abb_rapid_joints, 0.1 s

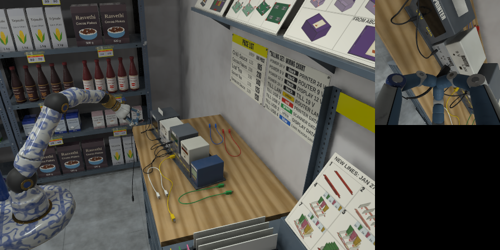R joints -21 33 23 81 -58 46 132, 645 310 1027, 68 -1 -73, 36 -87 35, 0, tips 0 -9 134, 5 3 131, -7 6 134. Torso joints 478. Base. Camera 261 -1183 1790, 38 80 -46, 90 -43 -2
MoveAbsJ [-21.4,33.5,23.5,81.3,-58.1,45.5,132.4], vmax, fine, tool0;
g_MoveTo 0.2;
Set_thumb [0.0,-9.0,133.6];
Set_index [5.2,2.8,131.3];
Set_middle [-7.2,6.1,134.3];
Set_torso [477.8];
Set_base [0.0,0.0,0.0];

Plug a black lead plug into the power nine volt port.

MoveAbsJ [-21.1,39.7,21.1,77.6,-60.5,41.1,132.8], vmax, fine, tool0;
g_MoveTo 0.0;
Set_thumb [0.0,1.4,126.1];
Set_index [-5.8,-3.2,122.6];
Set_middle [6.8,-3.9,121.6];
Set_base [0.1,0.0,0.0];
